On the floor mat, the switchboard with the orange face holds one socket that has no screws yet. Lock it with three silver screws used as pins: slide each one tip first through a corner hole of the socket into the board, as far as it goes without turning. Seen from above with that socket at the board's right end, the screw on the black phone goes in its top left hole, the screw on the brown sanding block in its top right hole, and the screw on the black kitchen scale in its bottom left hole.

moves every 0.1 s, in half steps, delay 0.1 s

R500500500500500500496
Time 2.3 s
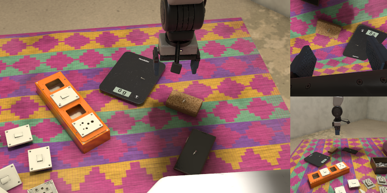C549 R530698444500600500400500491094e534495413

R503498494493504498500
R508498482482510498487
R519518461463520498500
R531554439448530499482
R539584427439536501500e547614519
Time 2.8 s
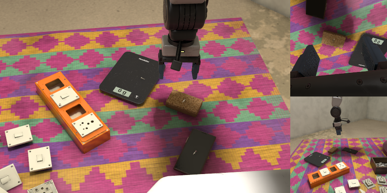C549 R533701439500598482400501501075e536497414

R541598423436538504496e561644496
R539602427437540511500e574664474
R538604431442542517500e584676456
R536602438447542521500e588680445
R532594446452542524500e584676435
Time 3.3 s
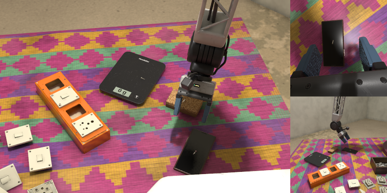C549 R543726420478574436407503536070e552534412

R528580459459538526500e574658441
R518560473469528522500e557618470
R511540488482518516500
R504518496493510507500
hold
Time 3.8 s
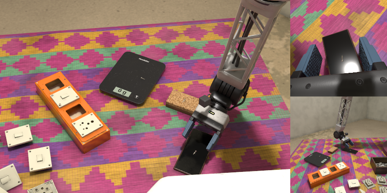C549 R548743413449547428418500558070e569569401

hold
hold
R500526503500500500460
R497548506500500500460
R497548500500500500460
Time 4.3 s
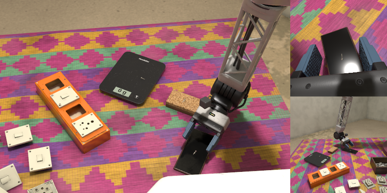C549 R548746413448547428419500559070e570572401

R500530503501500501460
R501518501501500501468
R500512500
hold
hold
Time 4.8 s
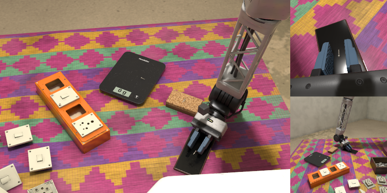C549 R548752414448547428419500559020e569580400

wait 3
R500502497
R500500497
hold
hold
R500500500500500500480
hold
hold
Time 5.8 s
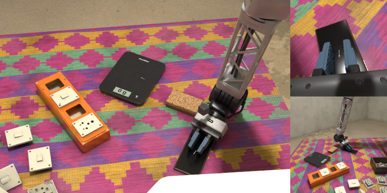C549 R548752413448547428419500559020e569580400

hold
hold
hold
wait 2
R494486500508494506500
R487472501519488515500
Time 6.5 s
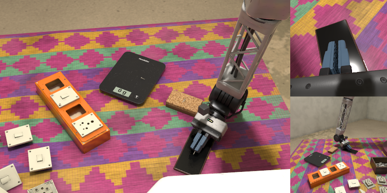C549 R548752413448547428419499558005e569580400

R471464507534478526500
R456464508545468535500
R441464513550460538500
R436468515550458538500
R431472516549456537500
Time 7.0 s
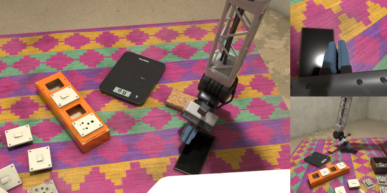C549 R537743415452558434413460528005e562566400

R431476519549454537500e440458481
R427478523548452535500
R425480524546452534500
R425482527547450531500
R425484527547448531500
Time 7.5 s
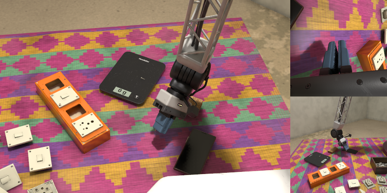C549 R519737421458570443431434470005e546556396

R423484529545446529500
R422484530545446529500
R422486533544446528500
R422488533543444526500
R423488534543442523500e451492466
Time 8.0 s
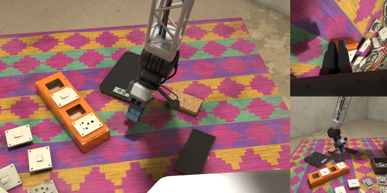C549 R498733429464581454476444420005e531549391

R423490531544442522500
R425492530543442521500
R426492532542440519500
R430494530540438518500
R441498527539440516500
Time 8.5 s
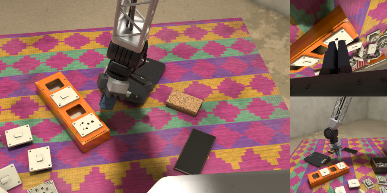C549 R479731437468590469532479408005e518548383

R458502522530454513500
R475506511521470508500
R491506505511484503500
hold
R500500500
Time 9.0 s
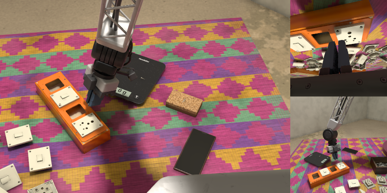C549 R471731440470593477560500420005e513550378

hold
hold
R506528503
R510552505
R508552500
R503530503
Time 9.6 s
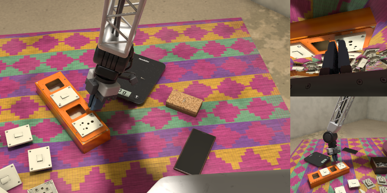C549 R472738441470592477560500420005e514555378

R500514503
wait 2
R500498500
hold
R500500500
R500504500
